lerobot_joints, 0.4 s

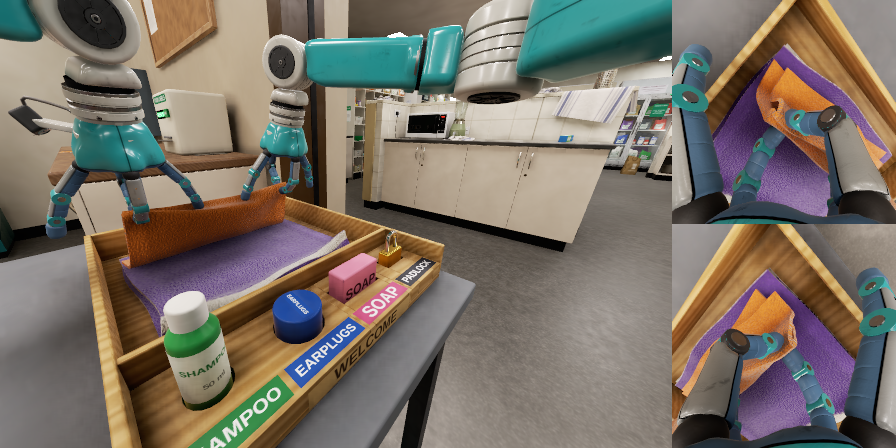R joints 80 43 -64 73 78 -80 -150, 621 -198 97, 24 8 -97, -93 -25 -26, 1, tips 0 -9 121, 76 0 121, 0 6 118, -76 0 122. L joints 92 21 -74 71 -106 87 83, 562 25 99, 26 8 -96, 93 25 27, 2, tips 0 8 120, 75 0 122, 0 -7 119, -75 0 122. Torso joints 359. Base. Camera 158 -48 208, 80 -48 -37, -52 -86 0
{"right_j1.pos": 80.3, "right_j2.pos": 43.2, "right_j3.pos": -64.2, "right_j4.pos": 72.7, "right_j5.pos": 78.1, "right_j6.pos": -79.8, "right_j7.pos": -150.1, "right_grip.pos": 1, "right_thumb_x.pos": 0.0, "right_thumb_y.pos": -9.1, "right_thumb_z.pos": 120.8, "right_index_x.pos": 75.7, "right_index_y.pos": 0.0, "right_index_z.pos": 121.5, "right_middle_x.pos": 0.0, "right_middle_y.pos": 5.6, "right_middle_z.pos": 118.4, "right_ring_x.pos": -75.7, "right_ring_y.pos": 0.0, "right_ring_z.pos": 122.0, "left_j1.pos": 91.8, "left_j2.pos": 21.0, "left_j3.pos": -73.6, "left_j4.pos": 70.6, "left_j5.pos": -106.2, "left_j6.pos": 87.2, "left_j7.pos": 83.4, "left_grip.pos": 1, "left_thumb_x.pos": 0.0, "left_thumb_y.pos": 8.1, "left_thumb_z.pos": 120.4, "left_index_x.pos": 75.4, "left_index_y.pos": 0.0, "left_index_z.pos": 121.5, "left_middle_x.pos": 0.0, "left_middle_y.pos": -7.1, "left_middle_z.pos": 118.5, "left_ring_x.pos": -75.2, "left_ring_y.pos": 0.0, "left_ring_z.pos": 121.8, "t1.pos": 358.9, "forward.pos": 0.0, "left.pos": 0.0, "turn_left.pos": 0.0}

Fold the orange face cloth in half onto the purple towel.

{"right_j1.pos": 77.5, "right_j2.pos": 45.8, "right_j3.pos": -67.2, "right_j4.pos": 78.7, "right_j5.pos": 83.4, "right_j6.pos": -86.1, "right_j7.pos": -147.5, "right_grip.pos": 0, "right_thumb_x.pos": 0.0, "right_thumb_y.pos": 16.6, "right_thumb_z.pos": 98.6, "right_index_x.pos": 76.3, "right_index_y.pos": 0.0, "right_index_z.pos": 121.5, "right_middle_x.pos": 0.0, "right_middle_y.pos": -25.7, "right_middle_z.pos": 86.7, "right_ring_x.pos": -75.5, "right_ring_y.pos": 0.0, "right_ring_z.pos": 122.1, "left_j1.pos": 86.6, "left_j2.pos": 20.3, "left_j3.pos": -71.9, "left_j4.pos": 75.4, "left_j5.pos": -100.0, "left_j6.pos": 89.0, "left_j7.pos": 86.9, "left_grip.pos": 0, "left_thumb_x.pos": 0.0, "left_thumb_y.pos": -17.8, "left_thumb_z.pos": 98.4, "left_index_x.pos": 75.9, "left_index_y.pos": 0.0, "left_index_z.pos": 121.4, "left_middle_x.pos": 0.0, "left_middle_y.pos": 25.2, "left_middle_z.pos": 86.7, "left_ring_x.pos": -75.5, "left_ring_y.pos": 0.0, "left_ring_z.pos": 121.4, "t1.pos": 359.1, "forward.pos": 0.0, "left.pos": 0.0, "turn_left.pos": 0.0}
